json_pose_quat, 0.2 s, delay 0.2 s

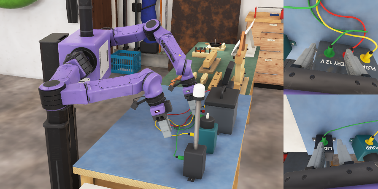R 458 -441 996, 34 0 -94, 0 100 0, 32. L 582 -78 939, 33 -8 -94, 24 97 0, 72. Base. Camera 496 -1659 1610, -10 93 -36, 99 11 0
{"right": {"position": [0.458, -0.441, 0.996], "rotation": [0.172, 0.000, 0.985, 0.001], "gripper": 0.032}, "left": {"position": [0.582, -0.078, 0.939], "rotation": [0.173, 0.119, 0.977, -0.021], "gripper": 0.072}, "base": [0.000, 0.000, 0.000]}

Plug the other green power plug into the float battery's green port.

{"right": {"position": [0.457, -0.441, 0.996]}, "left": {"position": [0.502, -0.059, 1.009], "rotation": [0.172, 0.119, 0.978, -0.020], "gripper": 0.094}}
